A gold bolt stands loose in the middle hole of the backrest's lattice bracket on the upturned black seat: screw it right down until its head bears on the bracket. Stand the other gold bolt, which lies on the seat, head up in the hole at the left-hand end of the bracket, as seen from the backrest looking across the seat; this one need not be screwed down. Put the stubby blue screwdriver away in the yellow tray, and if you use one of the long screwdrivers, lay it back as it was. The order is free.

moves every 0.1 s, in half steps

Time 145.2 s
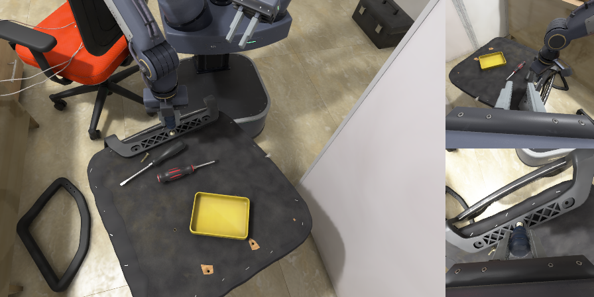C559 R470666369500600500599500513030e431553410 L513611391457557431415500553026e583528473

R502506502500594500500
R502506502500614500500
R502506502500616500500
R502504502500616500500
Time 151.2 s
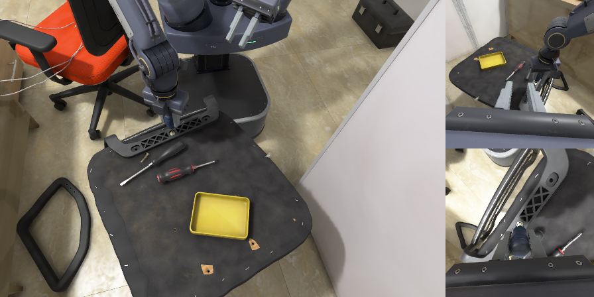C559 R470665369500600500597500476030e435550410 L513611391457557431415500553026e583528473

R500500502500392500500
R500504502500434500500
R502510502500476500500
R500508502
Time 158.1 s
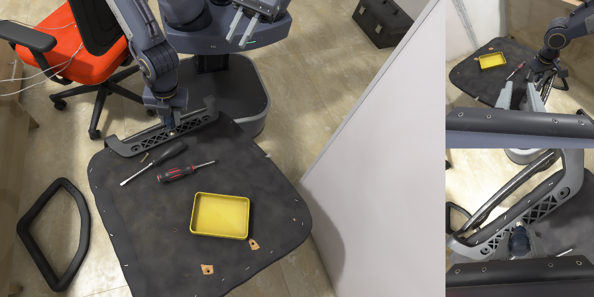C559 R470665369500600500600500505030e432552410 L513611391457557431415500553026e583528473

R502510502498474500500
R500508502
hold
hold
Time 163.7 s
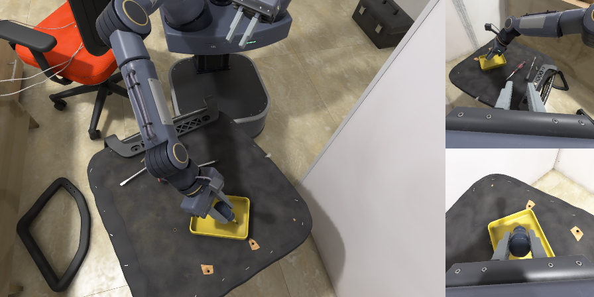C559 R513670302559577475462500408031e450596384 L513611391457557431415500553026e583527473

R487516508
R487518508500500500509
R487518507
R489520507
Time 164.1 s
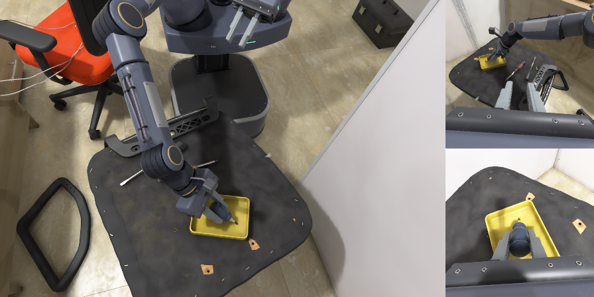C559 R509675303560576475462500408031e447598384 L513611391457557431415500553026e583527473

R491520507
R493516505
R496510503500500500511
R498504502
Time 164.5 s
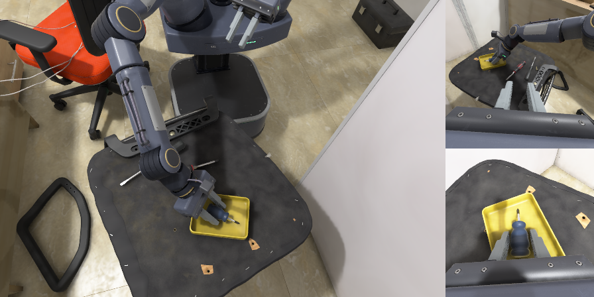C559 R508678304560576475461500408042e446600384 L513611391457558431415500553026e583527473

hold
hold
hold
hold
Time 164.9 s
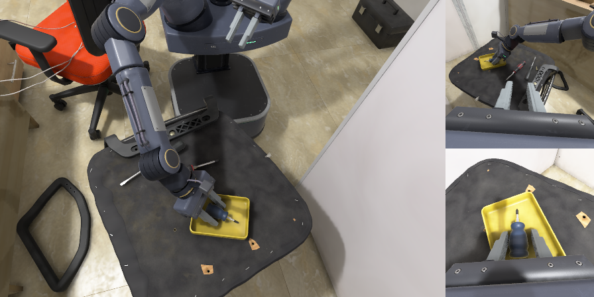C559 R508679304560576475461500408042e446600384 L513611391457557431415500553026e583527473

R496486503
R491470505
R485448508
R478436513500504502500
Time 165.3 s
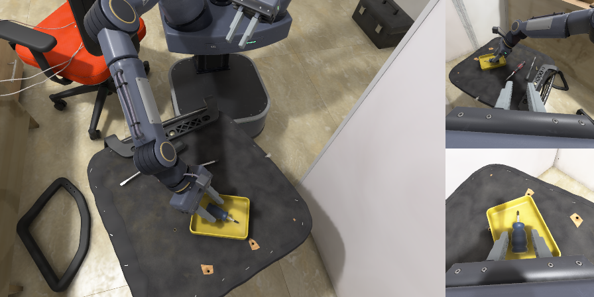C559 R505672305559576475461500408042e444596385 L513611391457557431415500553026e583527473

R467440520502518502500
R456454531504534500500
R445476542508550501500
R435488551510560503500
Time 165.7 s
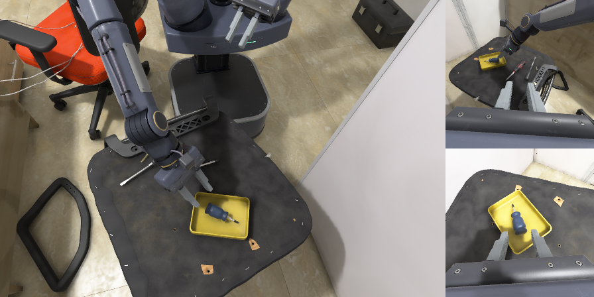C559 R495664312549578462437503422042e437578392 L513611391457558431415500553026e583527473

R433496554510564503500
R431498556510568503500
R431500558510570503500
R431500556508566503496
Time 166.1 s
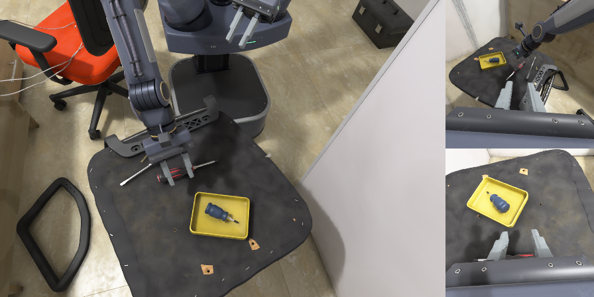C559 R480664324525582449407505463042e445558400 L513611391457558431415500553026e583528473

R429502558510566503500
R431504558510568503500
R430506560509568505500
R430508560509568505496
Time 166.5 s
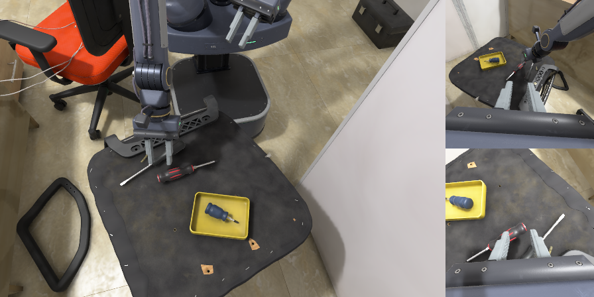C559 R465665336498586448401504511034e465548406 L513611391457558431415500553026e583527473

R432508560509566505500
R439508557510562503496
R454504545508546503500
R472504529506530503496
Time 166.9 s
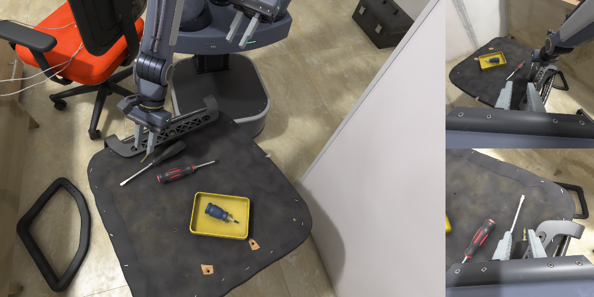C559 R453666347478588458413501549026e484548409 L513611391457557431415500553026e583527473

R486502514502516502500
R495500505500506502496
hold
R502500500502498500496
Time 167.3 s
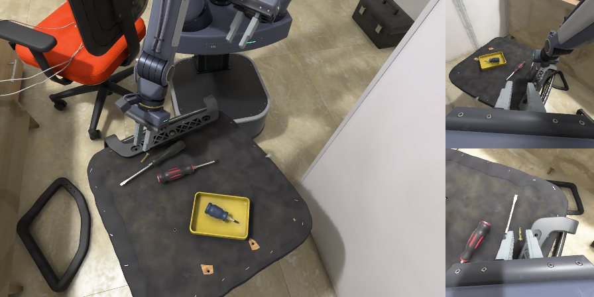C559 R452666348475588460415500553018e488550410 L513611391457557431415500553026e583527473

hold
R502498502500500500495
R500498502
R500500500
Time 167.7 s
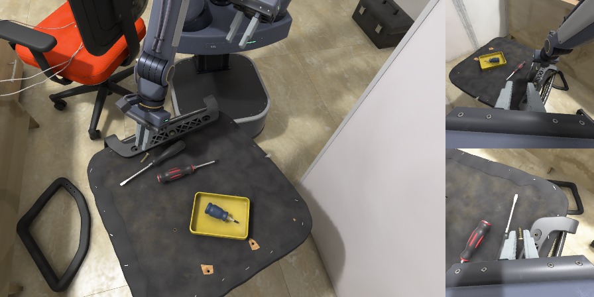C559 R452666348475588460415500553013e488550410 L513611391457557430415500553026e583527473

R498506498
R495514493
R490528487
R486538482500502500500
